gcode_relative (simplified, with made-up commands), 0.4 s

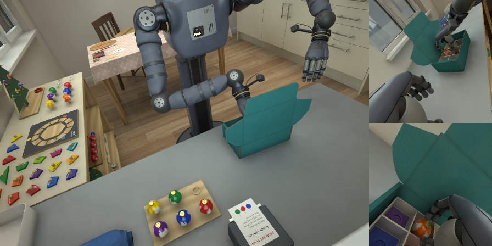R 521 11 822, 28 -2 -96, 96 -5 28, 34, tips 15 23 124, 24 70 125, 6 75 125, -10 41 64, -22 40 58. L 424 313 906, 11 -14 -98, -63 76 -17, 50, tips 15 -14 124, 22 -80 125, 4 -79 125, -13 -80 121, -28 -82 109. Base. Camera 997 -373 1410, -74 17 -65, 36 92 -17

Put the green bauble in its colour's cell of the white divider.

T1 G91 G1 X-19.2 Y-16.1 Z42.1 A-0.1 B0.5 C-0.5 S32.3
T1 M100 (middle) 1.1 -3.5 0.0
T1 M100 (ring) 0.0 0.2 1.5
T1 M100 (little) 0.9 -0.5 1.4
